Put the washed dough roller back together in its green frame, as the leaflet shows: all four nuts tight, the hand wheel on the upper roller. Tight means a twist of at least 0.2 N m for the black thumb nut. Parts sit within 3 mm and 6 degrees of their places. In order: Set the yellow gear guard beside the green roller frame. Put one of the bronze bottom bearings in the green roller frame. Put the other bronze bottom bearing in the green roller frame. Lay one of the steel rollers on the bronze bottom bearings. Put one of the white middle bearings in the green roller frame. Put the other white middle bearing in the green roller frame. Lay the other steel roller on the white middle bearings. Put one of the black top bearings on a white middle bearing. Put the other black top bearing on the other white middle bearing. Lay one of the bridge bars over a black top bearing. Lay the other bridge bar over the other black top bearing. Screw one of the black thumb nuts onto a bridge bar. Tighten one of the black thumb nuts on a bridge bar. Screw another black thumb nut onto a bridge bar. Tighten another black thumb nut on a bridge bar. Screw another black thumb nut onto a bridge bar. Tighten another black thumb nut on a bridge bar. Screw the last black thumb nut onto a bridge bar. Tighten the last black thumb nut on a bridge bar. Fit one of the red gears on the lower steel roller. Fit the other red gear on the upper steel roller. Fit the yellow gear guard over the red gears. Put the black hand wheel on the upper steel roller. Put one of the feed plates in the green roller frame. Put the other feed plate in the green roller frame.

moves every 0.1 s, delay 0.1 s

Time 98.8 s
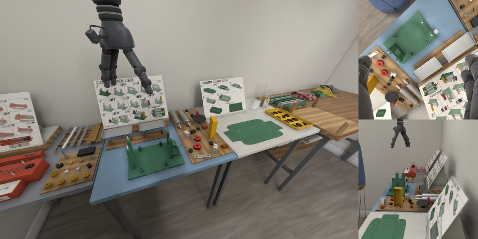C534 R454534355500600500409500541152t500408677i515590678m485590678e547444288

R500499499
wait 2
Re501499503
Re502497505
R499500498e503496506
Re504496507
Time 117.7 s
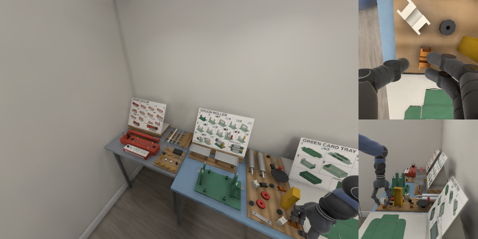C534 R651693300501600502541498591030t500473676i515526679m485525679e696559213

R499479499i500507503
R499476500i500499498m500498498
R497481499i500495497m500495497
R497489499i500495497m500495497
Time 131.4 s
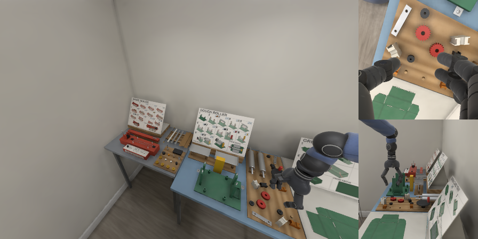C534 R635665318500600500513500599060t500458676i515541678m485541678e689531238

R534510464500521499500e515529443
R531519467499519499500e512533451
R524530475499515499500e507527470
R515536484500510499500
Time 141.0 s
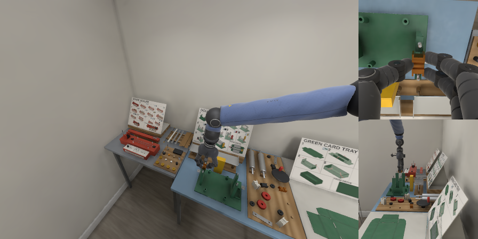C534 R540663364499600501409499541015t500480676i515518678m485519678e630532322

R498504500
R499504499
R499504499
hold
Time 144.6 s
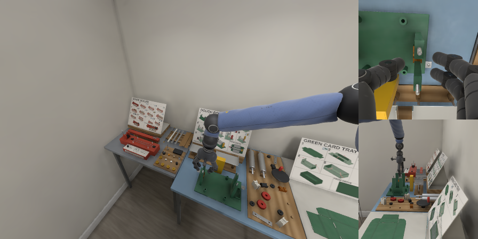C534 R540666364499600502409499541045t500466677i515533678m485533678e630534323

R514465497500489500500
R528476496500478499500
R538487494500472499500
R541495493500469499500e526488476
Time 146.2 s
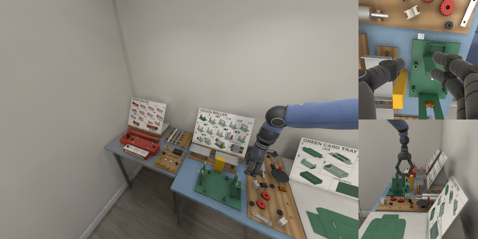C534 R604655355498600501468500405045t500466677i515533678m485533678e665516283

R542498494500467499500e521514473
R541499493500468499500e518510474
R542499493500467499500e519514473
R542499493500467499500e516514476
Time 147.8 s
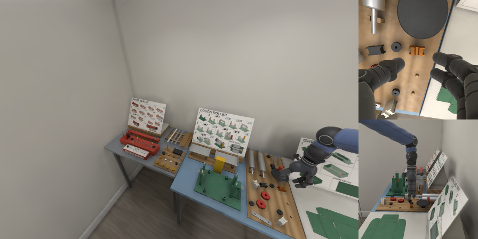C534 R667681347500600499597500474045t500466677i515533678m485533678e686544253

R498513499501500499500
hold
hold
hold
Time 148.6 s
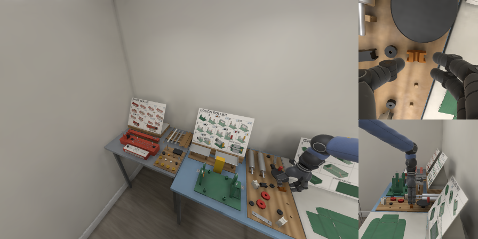C534 R666691347500600500597500474045t500466677i515533678m485533678e686549256

R498517499
R499512499
R499505499
hold
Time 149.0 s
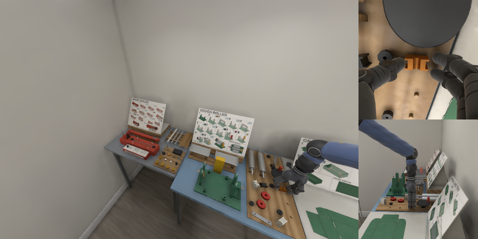C534 R666698347500600499597500474045t500466677i515533678m485533678e685553257

hold
hold
Rt500504500i500495500m500496500
Rt500505500i500494500m500495500
Rt500505500i500494500
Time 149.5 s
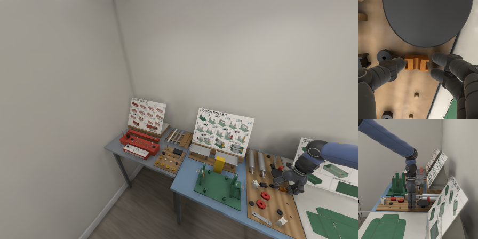C534 R666698347500600500597500474043t500466677i515532678m485532678e686553257

Rt500505500i500494500m500495500
Rt500505500i500494500m500496500
Rt500500499i500499499m500496500
Rt500499499i500500499m500495500
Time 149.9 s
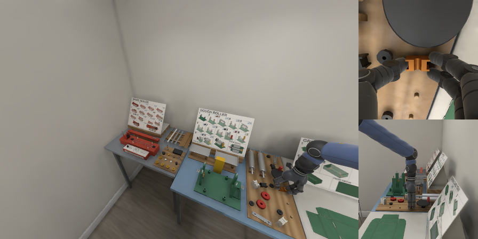C534 R666698347500600500597500474033t500471677i515527679m485526678e686553257

Rt500506498i500494498m500498499
Rt500514496i500489497m500495498
Rt500517495i500487496m500493497
hold
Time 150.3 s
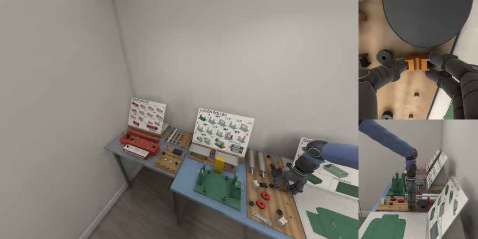C534 R666698347500600500597500474029t500473676i515526678m485523677e686553257

Rt500510497i500487497m500498500
R499498500t500511497i500484496
Ri500483495
Rm500499500
hold
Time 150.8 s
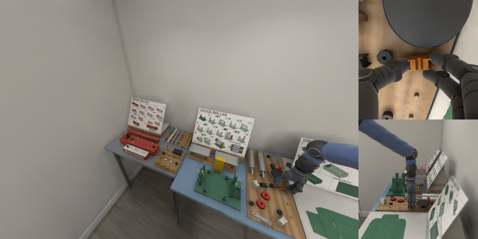C534 R666698347500600500597500474025t500475676i515528679m485519676e686553257

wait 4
R499497499
R499490499
R498481500
R498476500
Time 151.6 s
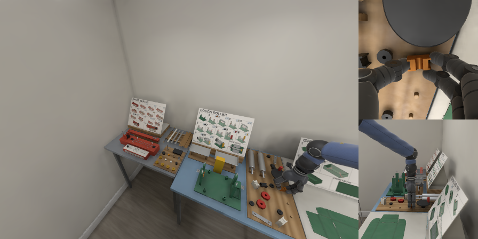C534 R666696346500600500597500474025t500475676i515528679m485519676e686552256

R499478500t500512496i500482495e500490498
R499486500t500514495i500480494m500498499e499492501
Rt500516494i500479493m500496499e499499503
Rt500517494i500478493
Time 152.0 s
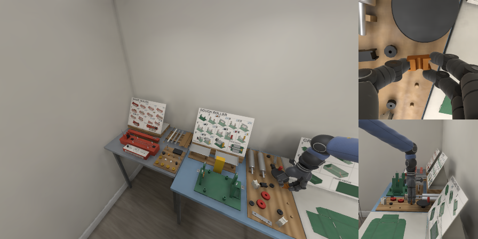C534 R666688347500600500597500474025t500475676i515528679m485519676e686547255

hold
Ri500477492
hold
R498497499
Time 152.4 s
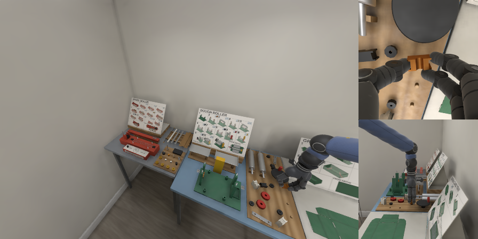C534 R666689347500600500597500474023t500476676i515528679m485516676e686548255

hold
hold
Rt500516494m500501500
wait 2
R498496490500504499500
R497497481500508497500
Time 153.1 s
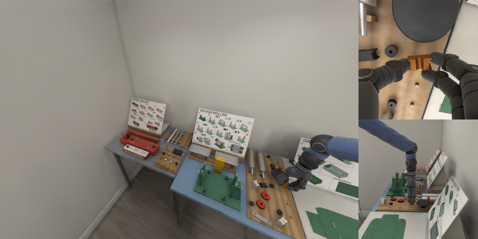C534 R666689346500600500596499473023t500476676i515528679m485517676e686548253

R497505480500508496500e505512487
R497515484500507497500e504522491
R498518491e502521496
R499515498e500515502
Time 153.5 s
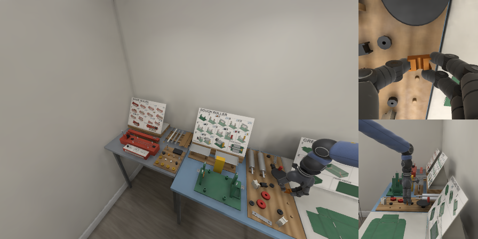C534 R665692339505600499593496463023t500476676i515528679m485517676e688553250

R499511500
R498506499
R498504498
hold
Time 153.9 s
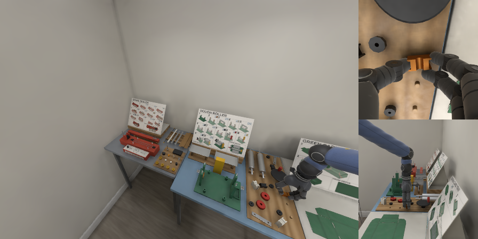C534 R665699339505600499593495463023t500476676i515528679m485517676e688557250

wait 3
Rt500508497i500487496
Rt500499500i500499500
Rt500499500i500501500m500502500
Rt500498500i500502500m500503500
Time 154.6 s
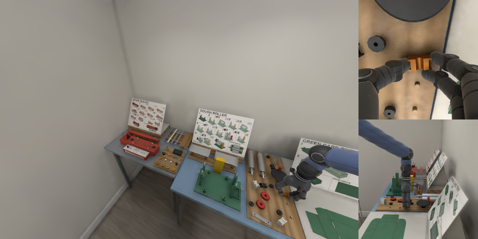C534 R665699339505600499593495463025t500475676i515529679m485517676e688557250

Rt500497500i500503500m500504500
hold
hold
Ri500499500
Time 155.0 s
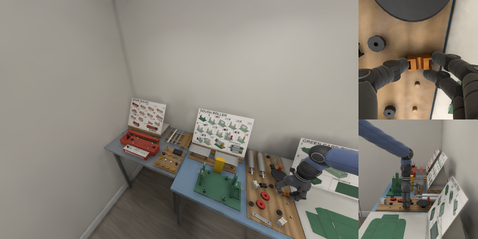C534 R665699339505600499593496463032t500472676i515532679m485521676e688557250

Ri500498500
hold
R499492499
R499481499
R499473500500506500500m500502501
R499473500500514500500t500499500i500499499m500505501
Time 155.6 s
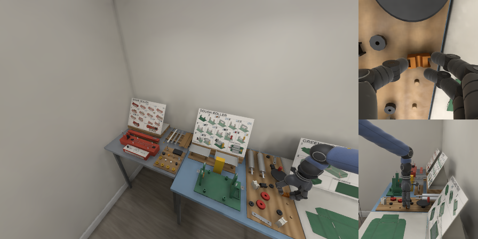C534 R665694339505600500592496462031t500472676i515531679m485521676e689555248

R499478500500522500500m500506502
R499485500500528500500i500499499m500505501
R499490500500532500500t500499500m500504501e499502502
R500492500500533501500i500499500e500501500
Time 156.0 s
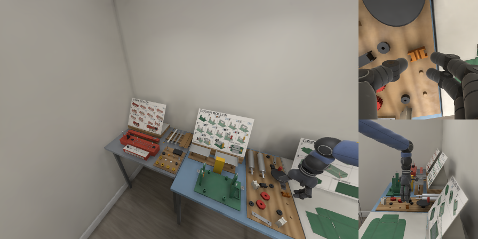C534 R666686339504600499577496436034t500471676i515529678m485526677e689554246

R500492500500532501500
R499493499500532501500
R499494500501533500500
R500494500501532500500
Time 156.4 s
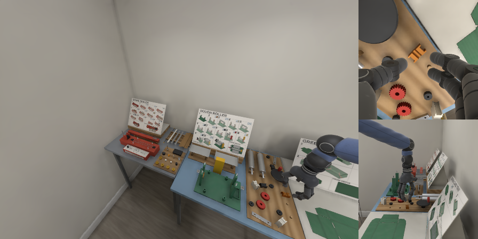C534 R666684339502600498532497405036t500470676i515529678m485528678e690555244

R499495500501532501500
R499498499501531501500
R499502500501525500500
R499507499501517500500e501506500
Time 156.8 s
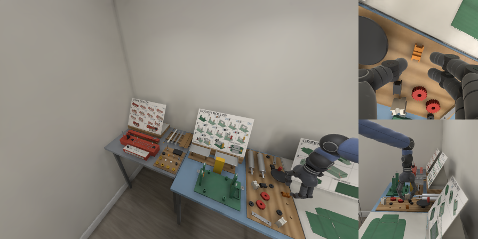C534 R666683339500600499490499400036t500470676i515529678m485528678e690558242

R499508499501509500500
hold
hold
hold
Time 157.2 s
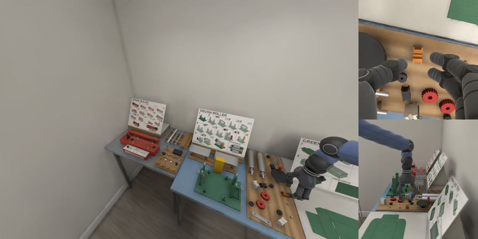C534 R666686339500600500474500403036t500470676i515529678m485528678e690559242

R498508500t500501500i500499500
R498518501t500507498i500494498m500495499
R498523500t500501500i500498500m500499500
R498522500t500507499i500494499m500494499
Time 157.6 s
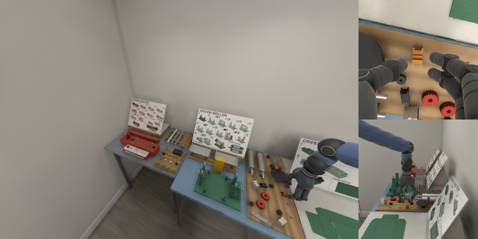C534 R666691340500600500474500403029t500474675i515526677m485526677e690562244

R498519499t500499501i500500501m500500501
R499512499t500504499i500497499m500497499
R499505499t500497501i500502501m500501501
hold
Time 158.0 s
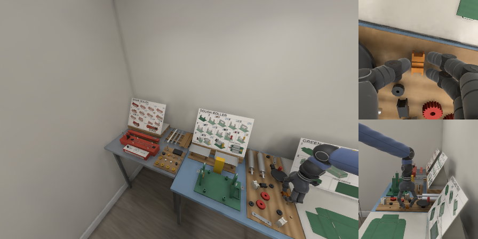C534 R666698339500600500474500403026t500475675i515524677m485524677e689565245

hold
Rt500503500i500496500m500497500
Rt500504500i500495500m500495500
Rt500504500i500495500m500495500
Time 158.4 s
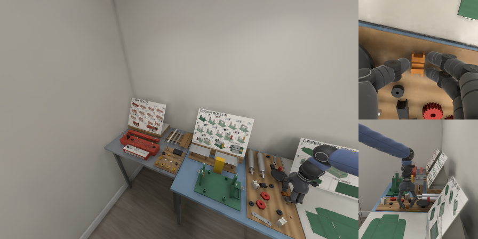C534 R666699339500600500474500403026t500475676i515523678m485524678e690565245

Rt500504500i500495500m500495500
Rt500504500i500495500m500495500
Rt500499500i500498500m500495500
Rt500503499i500497499m500497499
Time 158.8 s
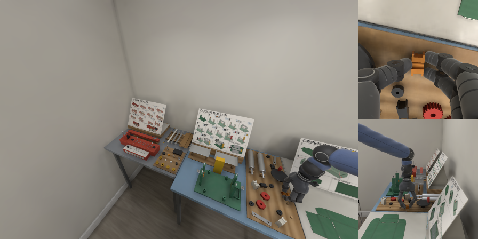C534 R666699339500600500474500403018t500478677i515519679m485519679e690565245

Rt500511496i500492497m500493497
Rt500519493i500487495m500488495
Rt500519492i500486494m500487494
Rt500519492i500485494m500486494
hold
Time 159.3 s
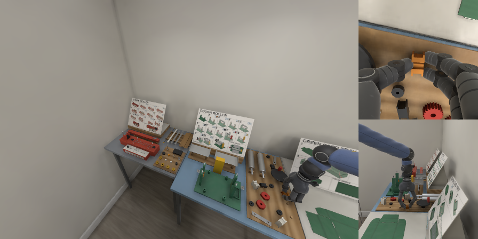C534 R666699339500600500474500403015t500480676i515517678m485517678e690565245

Rm500486495
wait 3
R499497500
R499490500
R498482500
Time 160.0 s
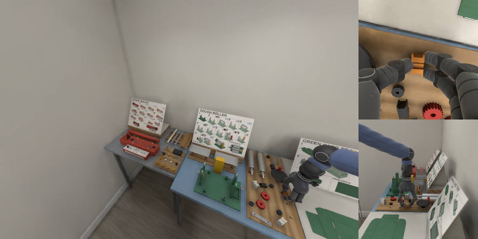C534 R666698339500600500474500403015t500480676i515517678m485517678e690565245

R498477500e501489498
R498478499
R499486499
R499494500
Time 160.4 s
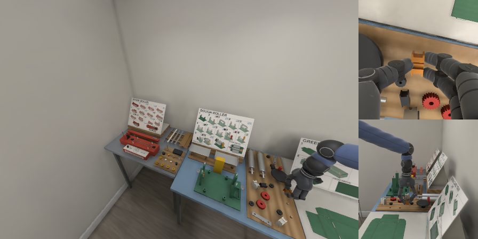C534 R666690339500600500474500403015t500480676i515517678m485517678e690561243

hold
hold
hold
hold
R498486499500499500500
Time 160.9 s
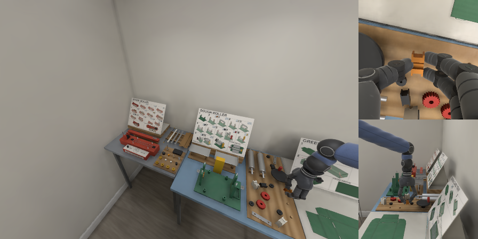C534 R666689339500600500474500403015t500480676i515517678m485517678e690560243

R496473500500498500500
R488462501500495500500
R478458500500490500500
R467462502500484500500e497482508
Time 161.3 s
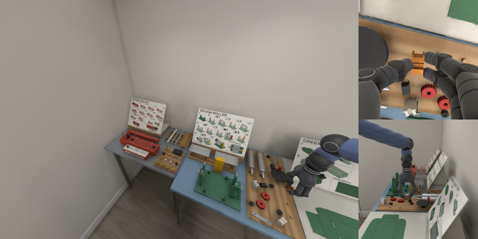C534 R662678340500600501480501402015t500480676i515517678m485517678e690554241

R458472502500480500500e496483513
R452480503500477500500e493477521
R449486504500475500500e492478524
R448490503500475501500e490487526
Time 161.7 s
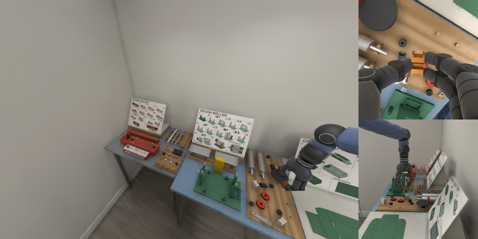C534 R647668341500600501506501400015t500480676i515517678m485517678e689548246

R448491502500475501500
R449489502500474501500
R449489502500475501500
R448490503501475501500e487494528
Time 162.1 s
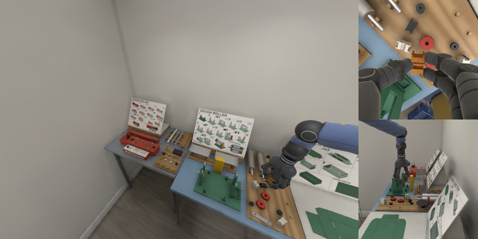C534 R626664342500600501543501410015t500480676i515517678m485517678e685543258

R447490503501475501500e486494529
R447490502500474501500e485494530
R449490502500475501500e485495529
R451491502500476501500e483494529
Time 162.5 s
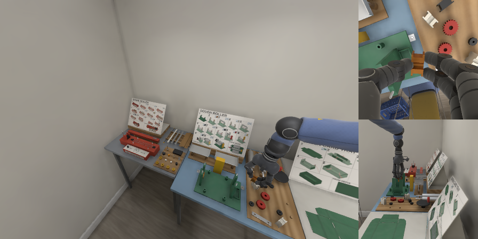C534 R601660343498600502577502436015t500480676i515517678m485517678e676539275

R455494502500478501500e484497527
R467503501500484501500e487504521
R483511501500492501500e496509510
R494510500e499509503
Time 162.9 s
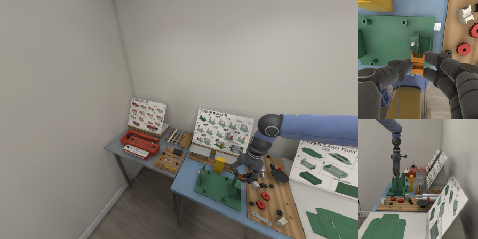C534 R585660344497600501592503460015t500480676i515517678m485517678e670538285

Re501504499
hold
hold
hold
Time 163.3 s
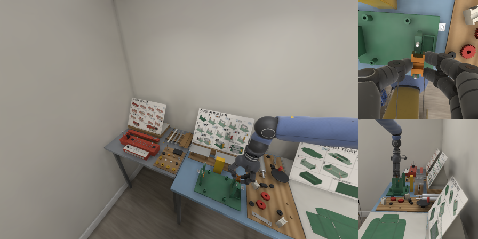C534 R585662344496600501592504461015t500480676i515517678m485517678e670539285

hold
R499499500
R499500499
hold
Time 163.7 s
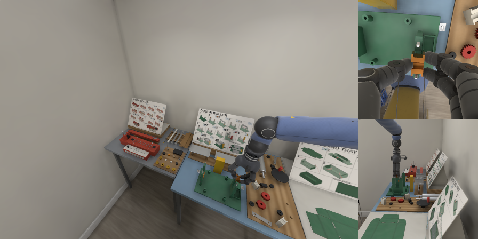C534 R585662344496600501592504461015t500480676i515517678m485517678e670539285

hold
hold
R498501500
R497503500
R497504500501500499500
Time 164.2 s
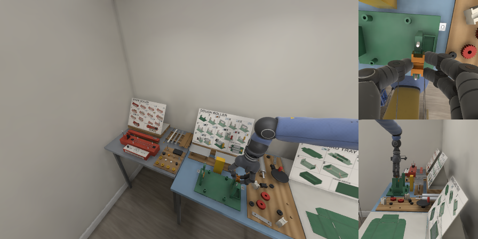C534 R584663344496600501592504461015t500480676i515517678m485517678e670540285

R498504500
R498504500
R499503500
R499501499
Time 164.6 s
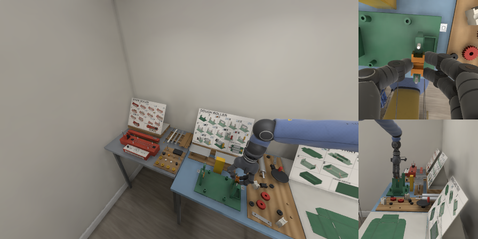C534 R584666344497600502592503461015t500480676i515517678m485517678e669541286

hold
R498499499
hold
R499500500
R499509500
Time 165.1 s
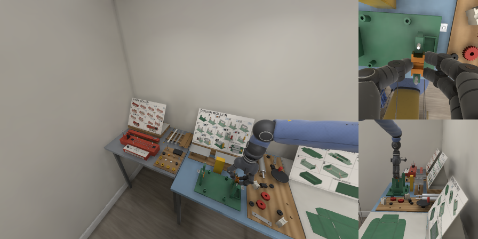C534 R584666344497600502592503461015t500480676i515517678m485517678e669542286

R498519499
R498525499
R499526499e499518503
R499527499e499517503
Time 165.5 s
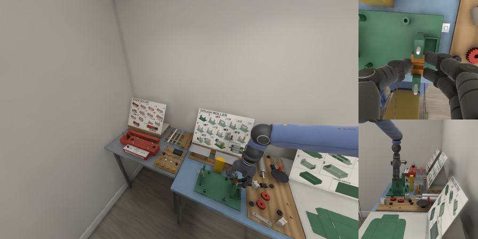C534 R584674344497600502592503461015t500480676i515517678m485517678e669547288

R499524499
R499517499
R499511499
hold
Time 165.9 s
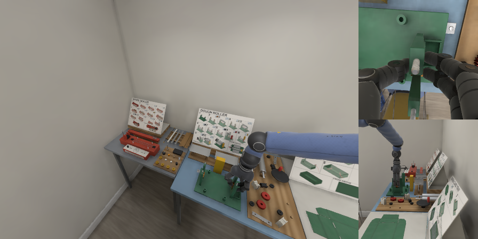C534 R584685344497600502592503461015t500480676i515517678m485517678e668554289

hold
hold
hold
R499499499t500510497i500493498m500493498
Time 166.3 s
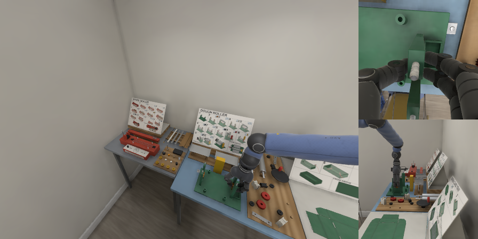C534 R584685344497600502592503461015t500480676i515517678m485517678e668554289

Rt500499500i500499500m500499500
Rt500499500i500501500m500501500
Rt500498500i500503500m500503500
Rt500497500i500504500m500504500
Rt500492500i500509500m500509500
